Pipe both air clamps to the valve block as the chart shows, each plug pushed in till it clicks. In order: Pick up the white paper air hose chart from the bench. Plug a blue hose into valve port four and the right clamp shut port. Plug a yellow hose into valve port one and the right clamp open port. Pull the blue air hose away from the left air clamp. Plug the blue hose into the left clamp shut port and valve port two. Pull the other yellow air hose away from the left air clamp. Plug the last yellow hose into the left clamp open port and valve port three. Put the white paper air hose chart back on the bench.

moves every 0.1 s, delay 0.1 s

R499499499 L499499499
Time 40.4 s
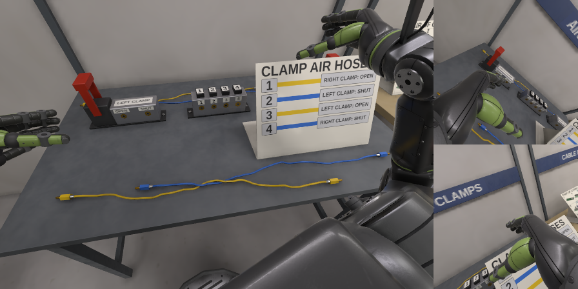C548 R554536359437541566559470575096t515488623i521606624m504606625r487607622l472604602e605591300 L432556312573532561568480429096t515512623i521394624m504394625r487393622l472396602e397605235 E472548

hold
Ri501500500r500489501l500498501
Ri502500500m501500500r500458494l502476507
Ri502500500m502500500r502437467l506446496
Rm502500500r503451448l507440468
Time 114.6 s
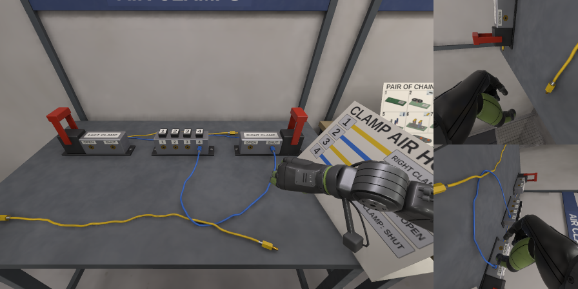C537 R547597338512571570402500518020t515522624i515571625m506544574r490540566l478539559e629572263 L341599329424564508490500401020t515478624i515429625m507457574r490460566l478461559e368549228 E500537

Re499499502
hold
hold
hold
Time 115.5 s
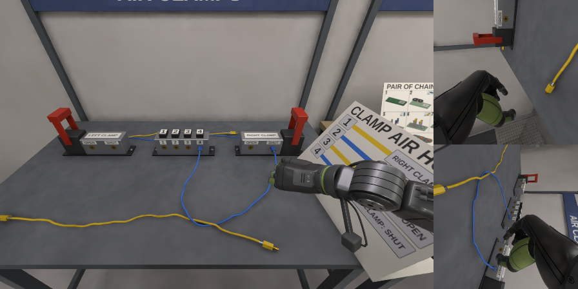C537 R547597338512571570402500517020t515522624i515571625m506544574r490540566l478539559e629571264 L343599329424564508490500401020t515478624i515429625m507457574r490460566l478461559e368548228 E500537

L510499500 B500510500
L513499500 B501512500
L515499499 B501513500
L515499499 B500514500
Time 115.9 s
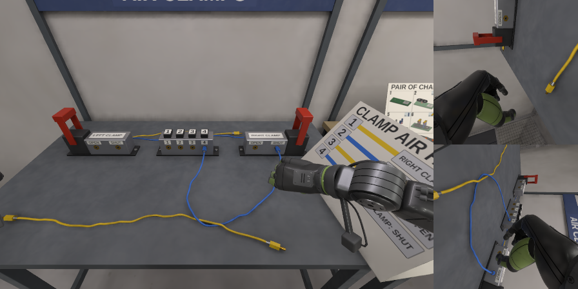C537 R547597338512570570402500517020t515522624i515571625m506544574r490540566l478539559e629572264 L347599329424564508490500401020t515478624i515429625m507457574r490460566l478461559e369549229 E500537

L515499499 B500515500
L517499499 B501516500
L517499499 B501516500
L517500500 B500516500
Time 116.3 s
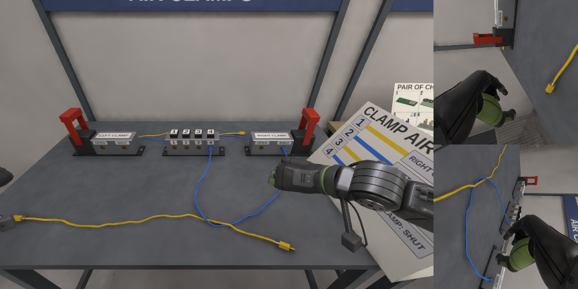C537 R547597338512570570402500517020t515522624i515571625m506544574r490540566l478539559e630572264 L354599329424564508490500401020t515478624i515429625m507457574r490460566l478461559e369549230 E500537

L517499500 B500516500
L516498499 B501516500
L515498499 B501515500
L515499500 B500513500
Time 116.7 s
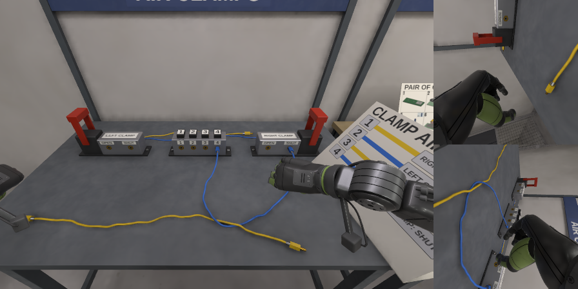C537 R547597338512570570402500517020t515522624i515571625m506544574r490540566l478539559e630572264 L360599329424564508490500401020t515478624i515429625m507457574r490460566l478461559e369550231 E500537

L513499499 B500512500
L512499499 B500510500
L510499499 B501509500
L508499500 B500507500
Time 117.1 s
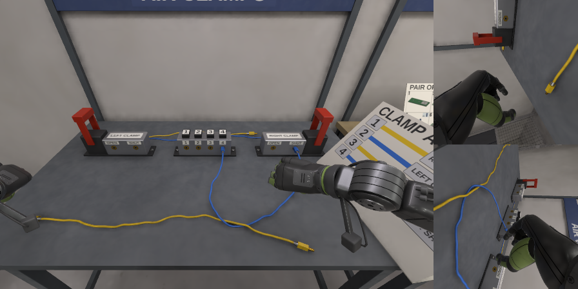C537 R547597338513570570402500517020t515522624i515571625m506544574r490540566l478539559e629572264 L366600329424564508490500401020t515478624i515429625m507457574r490460566l478461559e369552233 E500537

L506499500 B500505500
hold
hold
hold
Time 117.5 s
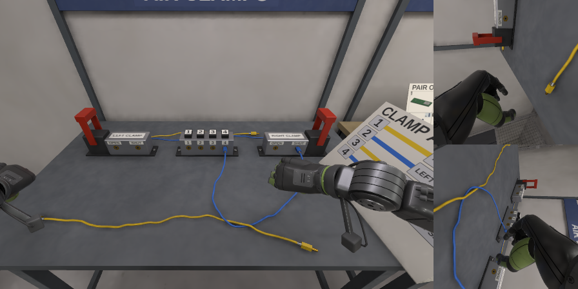C537 R547597338513570570402500517020t515522624i515571625m506544574r490540566l478539559e629572264 L367600329424564508490500401020t515478624i515429625m507457574r490460566l478461559e368552234 E500537

hold
hold
L500499499
hold
hold
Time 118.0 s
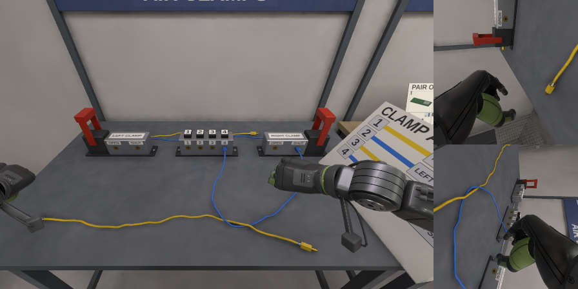C537 R547597338512571570402500517020t515522624i515571625m506544574r490540566l478539559e629572264 L367600329424564508490500401020t515478624i515429625m507457574r490460566l478461559e368552234 E500537

R502502500500507500500 L501502500
R504504501500515499500 L500505500500499500500
R504505504501518499500 L500507500
R503504507501518499500 L500507499500499500500
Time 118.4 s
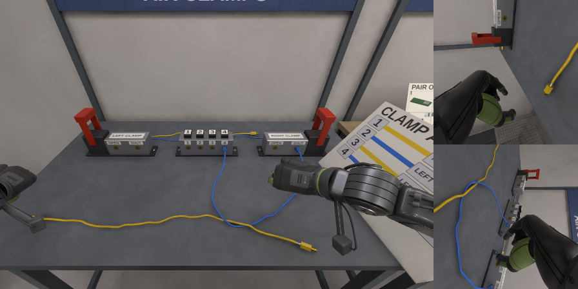C537 R548598338523570567405501531020t515522624i515571625m506544574r490540566l478539559e627574266 L367601329424564507491500400020t515478624i515429625m507457574r490460566l478461559e368553234 E500537

R503504507500518499500 L500506499500499500500
R502505504500519499500 L500506500500499500500
R502505501501519499500 L500506500500499500500
R501504499501518499500 L500506499500499500500
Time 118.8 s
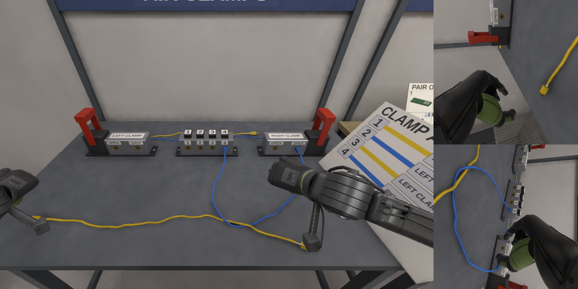C537 R550601340541570559417502555020t515522624i515571625m506544574r490540566l478539559e621580274 L367604329424565506492500400020t515478624i515429625m507457574r490460566l478461559e368553235 E500537

R501504495501518499500 L500506499500499500500
R501505492501518499500 L500506499500499501500
R501505490500518499500 L500506499500498501500
R501505488500518499500 L501506500
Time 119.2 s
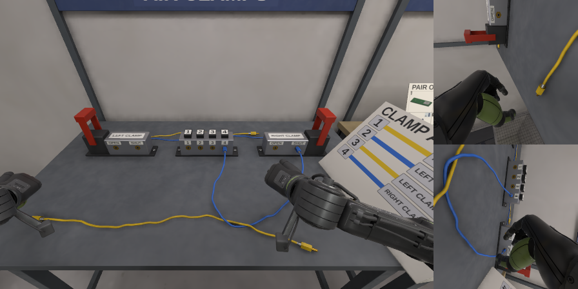C537 R551603338556569547434502575020t515523624i515571625m506544574r490540566l478539559e613587281 L367608328423564505494500400020t515478624i515429625m507457574r490460566l478461559e368554236 E500537

R503504485501518499500 L501506500
R502504484501516499500e483499516 L501505499
R494501488501510500500e492468526 L501503499500499500500
R494500491500506500500e500438530
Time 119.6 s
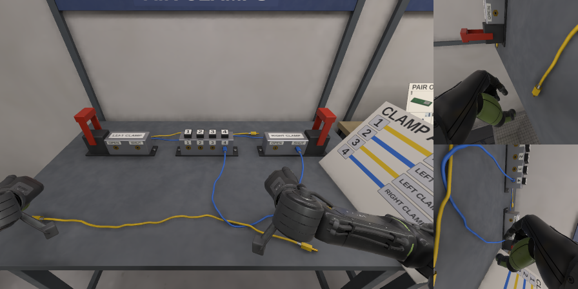C537 R551605332566568533454501589020t515522624i515571625m506544574r490540566l478539559e605590287 L366610328423564504495500400020t515478624i515429625m507457574r490460566l478461559e368555237 E500537

R507501493499508499500e503428523 L501500500
R512502492499509500500e499443514 L501501499
R509502492500508500500e494463510 L501501499
R504502490500508500500e488472511 L501501498
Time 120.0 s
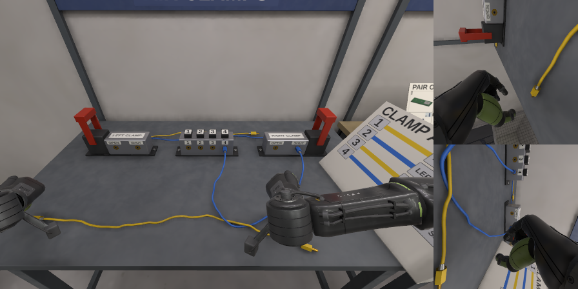C537 R553605328570567525464502593020t515522624i515571625m506544574r490540566l478539559e605564297 L367611329423564503496500400020t515478624i515429625m507457574r490460566l478461559e368556238 E500537

R504502486500512501500e479457515 L500502499e500499499
R507504481500516500500e471449516 L500504499
R509504478500518499500e469455513 L501503500
R510504478500518499500e471468510 L501503499
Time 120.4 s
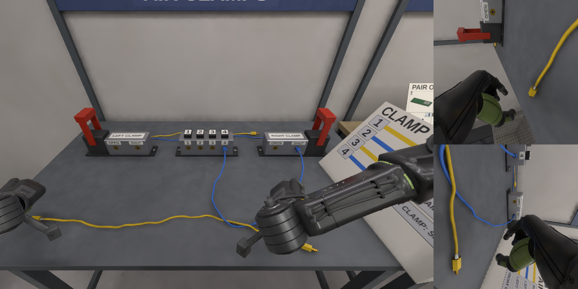C537 R556607321574566512483502598020t515522624i515571625m506544574r490540566l478539559e596548303 L366613328423564503496500400020t515478624i515429625m507457574r490460566l478461559e368556238 E500537

R509504483500518500500e476479507 L501503499
R507504488500519500500e480487506 L502503499
R506505490500519500500e482494505 L502504499
R505504491500518499500e486496504 L501503500
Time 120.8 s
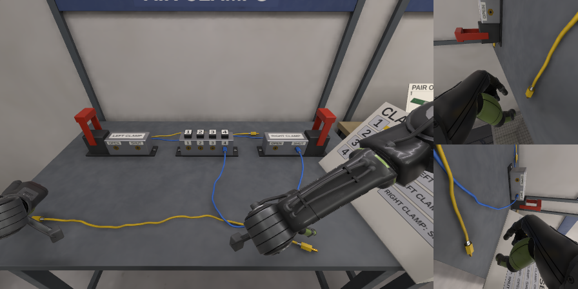C537 R560609314575565492510501599020t515522624i515571625m506544574r490540566l478539559e586537306 L367615328423564503496500400020t515478624i515429625m507457574r490460566l478461559e368557239 E500537

R506506491500518499500e487497504 L500503500
R506509491500517500500e487497503 L501503499
R505516494500513500500e483498504 L501502499
R503522496500508500500e480501505 L501504498
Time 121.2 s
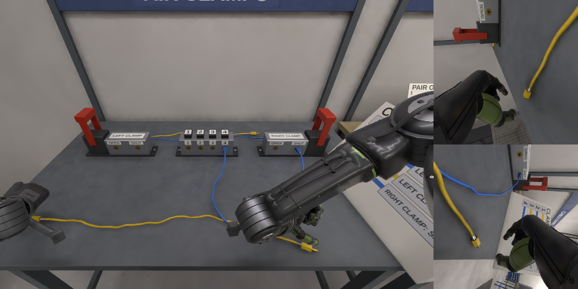C537 R562613310571565473535500594020t515522624i515571625m506544574r490540566l478539559e580536307 L367617329423564503496500400020t515478624i515429625m507457574r490460566l478461559e368558239 E500537

R502515497500504500500e486501504
hold
hold
hold
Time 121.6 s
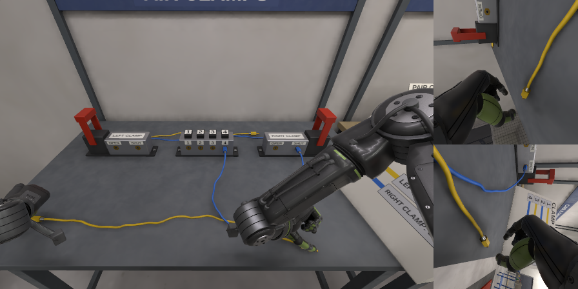C537 R563618309570564469540500592020t515522624i515571625m506544574r490540566l478539559e575536309 L366618328423564503496500400020t515478624i515429625m507457574r490460566l478461559e368558240 E500537

hold
R500501500 L502500500
R498511500497499502500 L506510503497499500500
R496521501494498503500 L509520506494499500500
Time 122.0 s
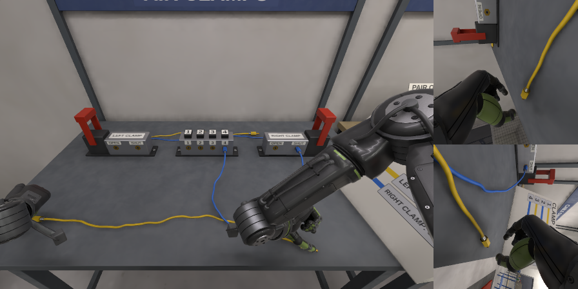C537 R562619309570564469540501592020t515522624i515571625m506544574r490540566l478539559e575536309 L367619329423564503496499400020t515478624i515429625m507457574r490460566l478461559e368558240 E500537

R498522501496498502500 L508523505495500500500
R500518500 L504519502
R501513499 L502513499
R501509498500500500500 L501508498
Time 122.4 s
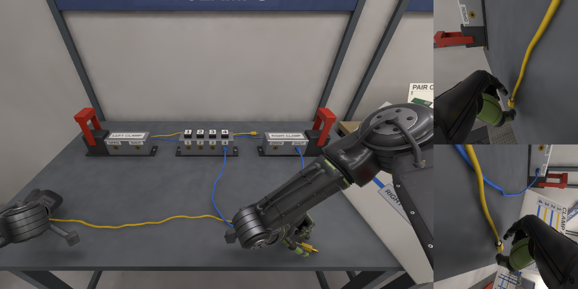C537 R561628309569564467538506592020t515522624i515571625m506544574r490540566l478539559e574542310 L369628330423564499496494400020t515478624i515429625m507457574r490460566l478461559e369564245 E500537

R500504499 L501504499
hold
L501501499499500500500
Ri501500501 Li501500501
hold
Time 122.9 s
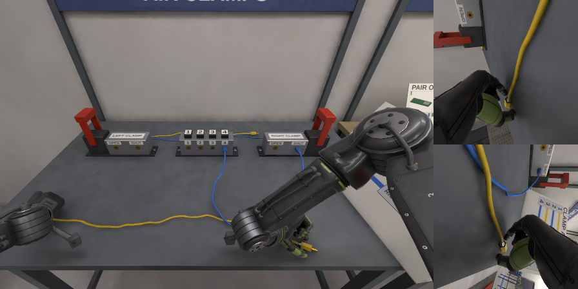C537 R561629310570564467538506592020t515522624i514571625m506544574r490540566l478539559e573544311 L369630330423564499496494400019t515478624i514429625m507457574r490460566l478461559e369565247 E500537

Rt500504500i501496500 Lt500495500i501504501
Ri501494500 L500501499i501505500
Rt500504500 Lt500495500i501507500
R501502498t500503500i501494500 Lt500496500i501508499
Rt500503500i501493499 Lt500496500
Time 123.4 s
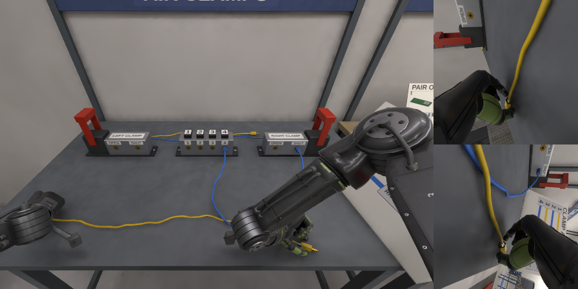C537 R561629310570564468538505592015t515527624i514569626m506544574r490540566l478539559e573544311 L369630331423564499496494400013t515472624i514432626m507457574r490460566l478461559e369565246 E500537

Rt500503500i501492499 Lt500496500i501508499
Rt500503500 Lt500496500
Rt500503500i501492499 Lt500496500i501506500
R501502497t500503500i501492499 Lt500496500i501507500
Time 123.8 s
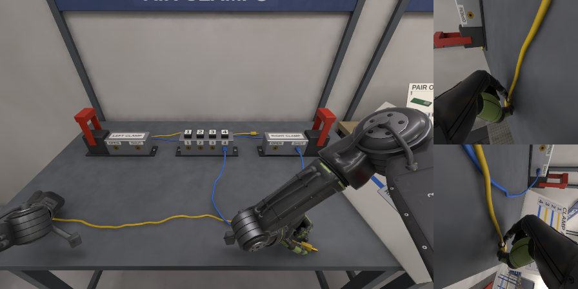C537 R561629310570564468538505592010t515530624i515567626m506544574r490540566l478539559e573544311 L369630331423564499496494400006t515468624i515436626m507457574r490460566l478461559e369565246 E500537

Rt500498500i501492499 Lt500497499i501506498
Ri501491499 Lt501487495i502515494m500500498r500499498l501500499
Ri501491499 Lt502478492i504524490m500500497r500500497l501500497
Ri501490499 Lt503476490i505525489m500500497r500500497
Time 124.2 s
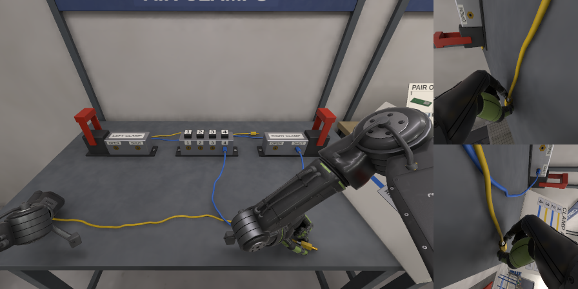C537 R561629310570564468538505592010t515529624i515564627m506544574r490540566l478539559e573544311 L369630331423564499496494400003t515466624i515439625m507457573r490460565l479461559e370565246 E500537

Ri501490499 Lm500500497r500500497l500500497
Ri501489499 Lm500500497r500500497
Rt500502500 Lm500500497r500500497l500499498
Rt501511497i503483494m500500498r500501498l501500499 Lm500500497r500500497l501499498
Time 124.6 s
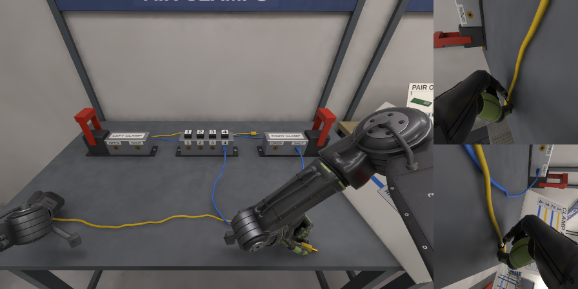C537 R561629310570564468538505592008t515529624i515560627m506544574r490540566l478539559e573544311 L369630331423564499496494400002t515465624i515440625m507456569r490460561l479460555e369565246 E500537

Rt502521494i505474489m500500497r500500497l501500497
R501501497t503526491i506470486m500500497r500500497 L501500498m500500497r500499498l500499498
R501492497i505473487m500500497r500500497l500500497 L501493498
R501481499499499501500m500500497r500500497 L502485499t502477491m500500497r499499498l500499498
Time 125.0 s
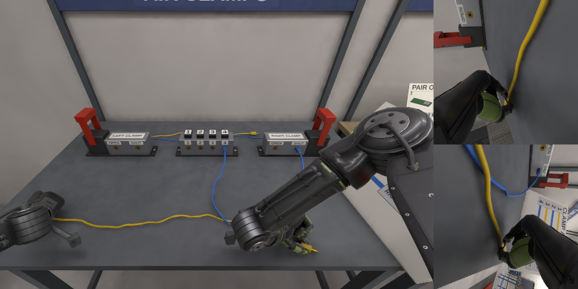C537 R561629310570564467538506592003t515531624i516555626m506544571r490540563l479539556e573544311 L369630330423564499496493400002t516465624i516440625m507456566r491459558l479459553e370565246 E500537

R501474506500494501500t502523492i504478490m500500497r500500497l500501498 L504475501500502500500t501480493i504521492l500499498
R501475513500489500500t501515495i502486494m500500497r500500497l501501498e504475493 L510473503500504500500t499487496i502514496m500499498r500499499
R500482520501485500500t501512497i501489496m500500497l500501498e502478494 L521479509501508500500t499490497i501511497
R500491524501482500500m500500497r500501497l500501498 L531488516501513500500r500498499
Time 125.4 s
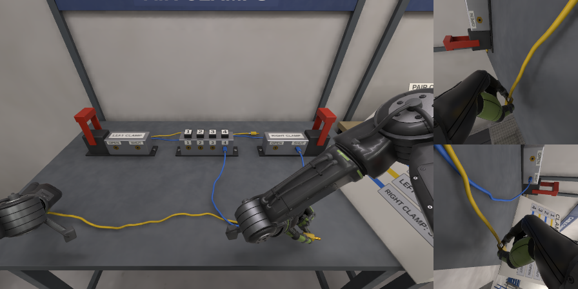C537 R561619314572564475527506596003t515532624i516555626m506544567r491540559l479540554e576536309 L372620332423564502492493401003t516466624i516440625m507456563r490458556l478458551e369562245 E500537

R501495525501481500500t502514496i502486495m500500497l500501498 L537493520500515500500
R501495525501481501500t502516494i503483493m500500497 L538494519500515499500
R502494524501481501500t503519493i504481492m500501498r499501499 L537494518501515499500
R502494524501481500500t503521492i504479490l500500499e523499492 L536494518501516499500
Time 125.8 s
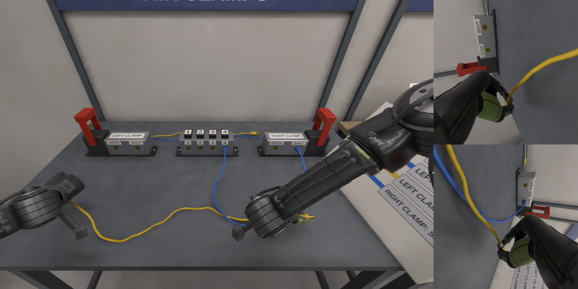C537 R561617326576565497500506600002t515533624i516554626m506544564r491541557l479542551e579530306 L387618340426565519470494405004t516466624i515440625m507455563r490457556l478458550e370565249 E500537

R502494524501481500500t503523491i505477489r499502499e532509491 L536494518501516500500
R502495524501481501500t503523491i505476489e536513489 L537494519501516500500t500487496i502512496
R503495524501481501500e537513486 L537494519501516499500t500489496i502511496
R503495524501481501500t503523491e536515484 L536494518501515499500t501487496i502512496
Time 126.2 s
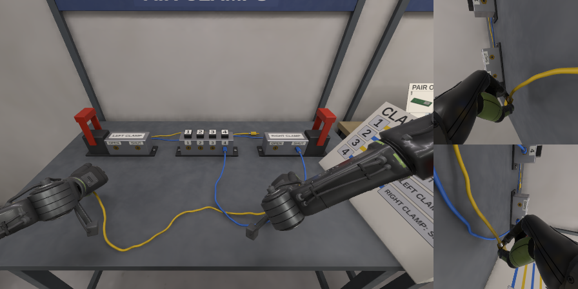C537 R561615337573565518472505596000t515534623i516553625m506545563r490543556l478542551e590532302 L403616350433565536449495414004t515466624i516440625m507455563r490457556l478458550e372569255 E500537

R503495525501480500500e535516482 L536494519501515499500t501485495i502514495
R503495525501480500500e534515480 L536494519501515499500t501482494i503516494
R504495524501481501500e529510480 L536494519501516499500t501479492i503519493
R504494525501481501500e522502482 L535493519501516500500t502477491i504521491
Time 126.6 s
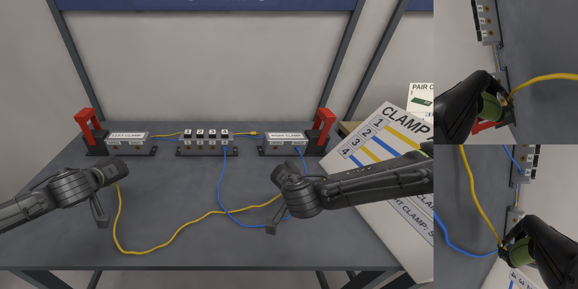C537 R561613349565565539446504584000t515534623i516552625m506545563r490543556l478542551e605538295 L419614359444565551431497428003t516466624i516440625m507455563r490457556l478458550e375572262 E500537

R503494525501480501500e516498484 L535494518500515500500t502475490i504523490
R503495525501481501500 L535495518500515499500
R503495525501481501500 L535494519501516499500e512499522
R503495525501481501500 L535494519501516499500t506478491i497523489
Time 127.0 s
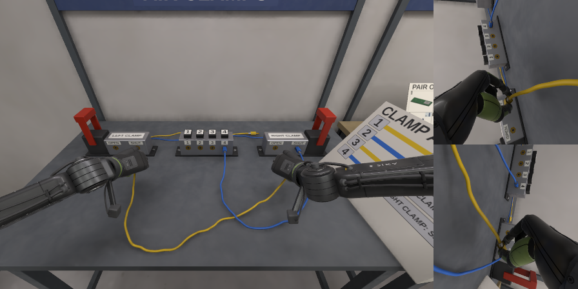C537 R561611361551565556425503566000t515534623i517552625m506545563r490543556l478542551e612538288 L434612368457565563416497446000t511463623i524442625m507455563r490457556l478458550e379574271 E500537

R503495525500480501500 L535494520501516499500t510479491i496523489
R504495525500480501500 L535494520501515499500t512482493i497520491
R504494526501481501500t504523491i504479490 L534494519501515499500t513479491i500522490
R503494526501481501500 L535494519501516499500t511480492i499520491
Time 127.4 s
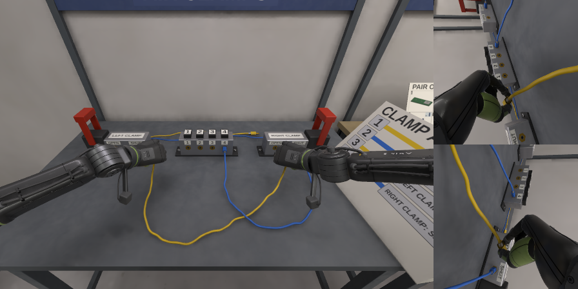C537 R562610373532565569409502541000t515534623i517552625m506545563r490543556l478542551e615537285 L450610377474565571406499466001t513464623i521441625m507455563r490457556l478458550e385573281 E500537

R502495526500481501500t503519493i503482492 L534494519500516500500t509478491i499522490
R502494526500481501500t503521491i504480490 L534494520500516500500t507475489i504521491
R503494526501481501500t503519492i503481491 L534494520501515499500t502477491i503518493
R503495524501482501500t503516494i502483493 L532494518501514499500t501475490i500523490
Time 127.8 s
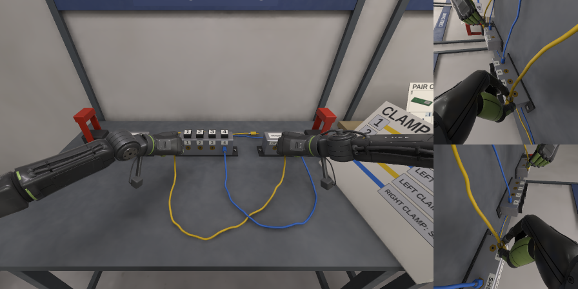C537 R562608385511565575401501514000t516535623i517553625m506545563r490543556l478542551e611536288 L465608386491565576401499489002t520465624i525442625m507455563r490457556l478458550e394570291 E500537

R501497514500489500500t503518493i504481491e491510511 L520496510501509499500i495524488
R499498504500496500500t502520492i504478490 L507497503t505479492i503520492
Rt501518493i504481491 L500498498t503476490i504522491
Rt500516495i503483493 Lt501483494i500516494
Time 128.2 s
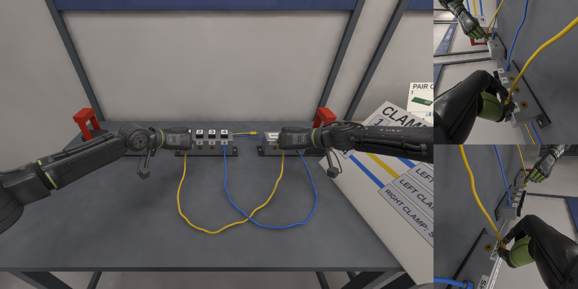C537 R562607390500565576400500500000t518535623i517553626m506545563r490543556l478542551e608540292 L473607390500564577400500500002t520465624i519440625m507455563r490457556l478458550e401569296 E500537

Rt501518493i504481491 Lt500490497i497511496
R500499499t501520492i504479490 Li499510496
Rt501521491i504477489 Li501509497
Rt501519493i504480491
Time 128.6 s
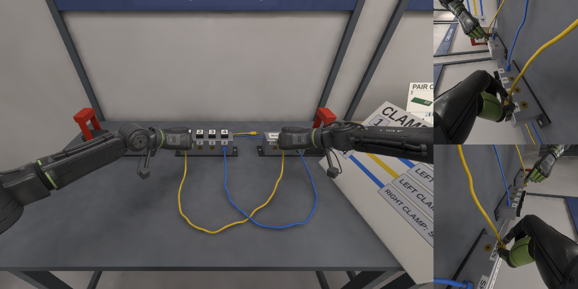C537 R562607390500564576400500500000t517535623i516553625m506545563r490543556l478542551e608540292 L473607390500564577400500500003t519466624i516440625m507455563r490457556l478458550e401569297 E500537

Rt501521491i504477489
hold
hold
R502507486 Lt499489496
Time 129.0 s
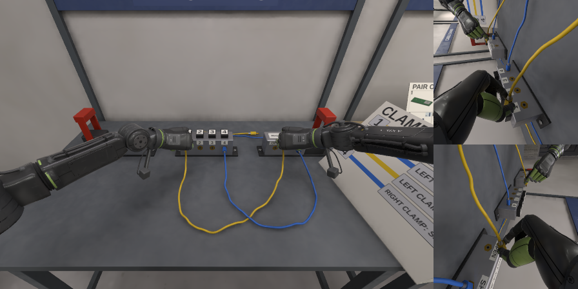C537 R562607390500564576400500500000t517536623i517553626m506545563r490543556l478542551e608540292 L473607390500564577400500500003t519466624i516440625m507455563r490457556l478458550e401569297 E500537

R504516475
R504523479
R502526491t502518493i504479491
R500527498t501516494i503482492
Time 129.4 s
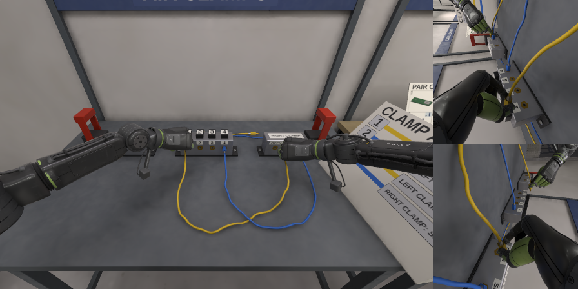C537 R563615383500564577400500501000t516536623i517553626m506545563r490543556l478542551e613543288 L473607390500564577400500500003t518465624i516440625m507455563r490457556l478458550e400569297 E500537

R499527499t501514495i503483493m500500499
R499527499t500511496i502486494
R500525498t501509497i501489496
R500514498t501504499i501496499m500500501 Lt499490497
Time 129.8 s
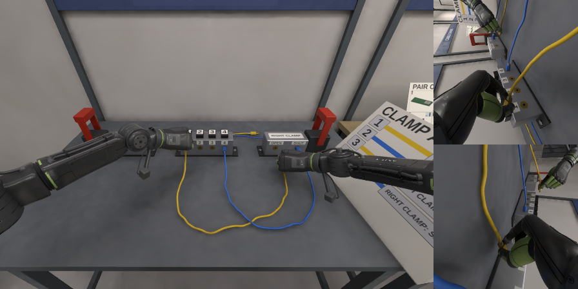C537 R563627383500565576400500500000t515535623i516553626m506545562r490543556l478542551e613553289 L473607390500564577400500500003t518465624i516440625m507455563r490457556l478458550e401569297 E500537

Rt501500500i501501500
Rt501498500i501503500
Rt501496500i501504500
Rt500486500i499518499m500499505r500500503l500499504
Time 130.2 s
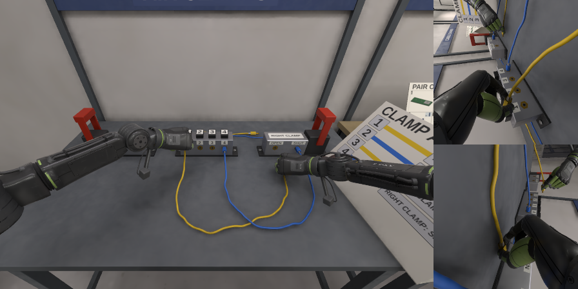C537 R563629383500564577400500500004t516532623i517556626m506545563r490543556l478542551e613556289 L473607390500564577400500500003t516466624i516440625m507455563r490457556l478458550e401569297 E500537

R499500499t499484500i498519498m500500504r500499504l500499503
Rt499491501i497518498m500500505r500498507l501498505
Rt500501501i498510498m500500506l500500503
Ri499499501r500501503l500500503
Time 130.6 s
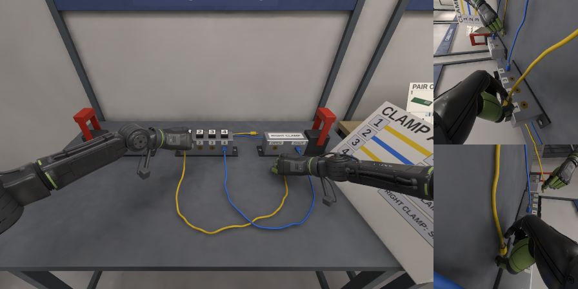C537 R563630383500564576400500500027t515518624i515577624m506545569r490541562l478540555e613557289 L473607390500564577400500500003t516466624i516440625m507455563r490457556l478458550e401569297 E500537

Ri500494502m500499504r500500502l500500502
Rt500502500r500500502
Ri501496500l501500501
Rr500499501l501500501
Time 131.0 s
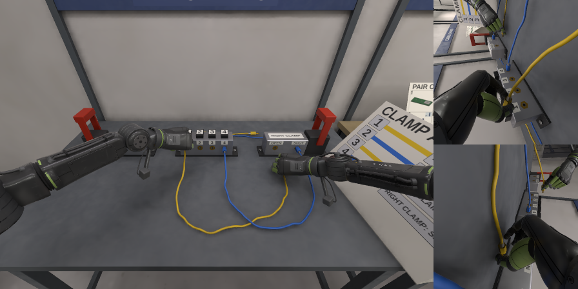C537 R563629383500564577400500500021t515522625i515573626m507543574r490541565l478540558e613557289 L473607390500564577400500500003t516466624i516440625m507455563r490457556l478458550e401569297 E500537

hold
Rl500499501
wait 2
R500496498
R500481495
R499464490
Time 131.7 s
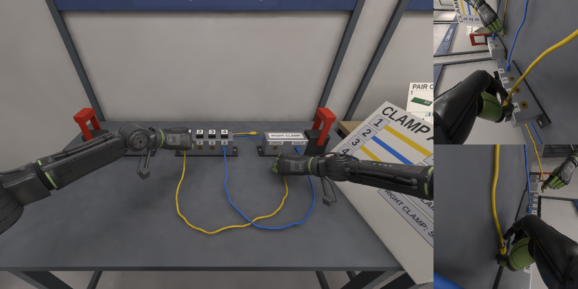C537 R563629383500564577400500500020t515523625i515571625m507543574r490540566l478539559e613556289 L473607390500564577400500500003t516466624i516440625m507455563r490457556l478458550e401569297 E500537

R499455488
R499456487
R499456488
R500459489
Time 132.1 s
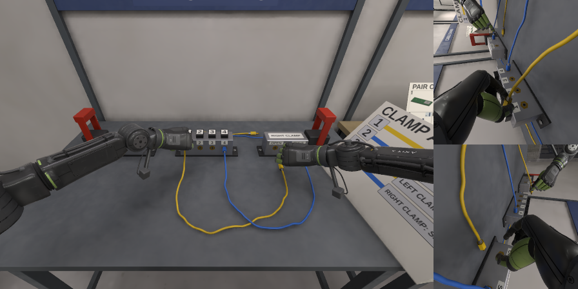C537 R563613379500564577400500500020t515523624i515571625m507543574r490540566l478539559e616543285 L473607390500564577400500500003t516466624i516440625m507455563r490457556l478458550e401569297 E500537

R500474493
hold
R499499499
hold
